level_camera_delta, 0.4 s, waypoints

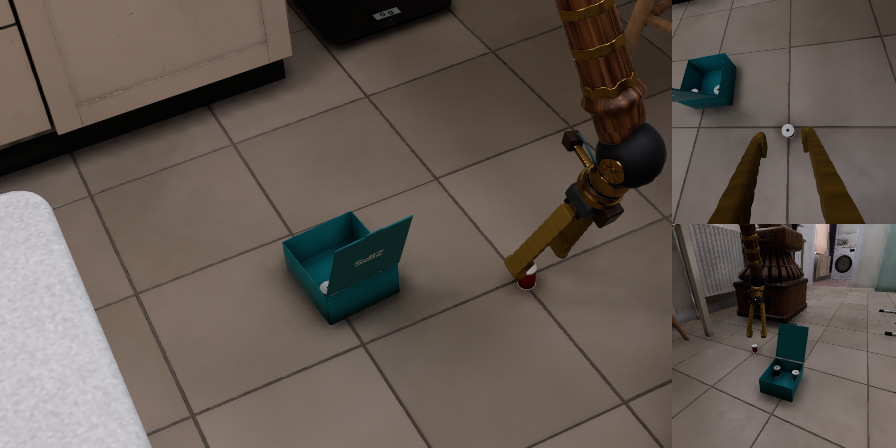R 213 1316 1285, -32 90 30, 83 11 55, 70. Camera 1416, -6 69 72, 100 9 0

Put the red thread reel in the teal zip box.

R485566527500501500500
